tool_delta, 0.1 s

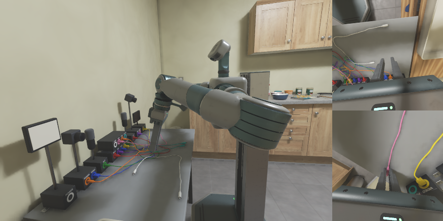R -115 484 1480, -9 96 26, -94 0 -34, 10. L -69 278 619, -27 96 4, -16 0 -99, 23. Base. Camera 1301, -1 20 98, 100 6 0

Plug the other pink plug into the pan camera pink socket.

R504508485500500499490 L500500500 B500500500
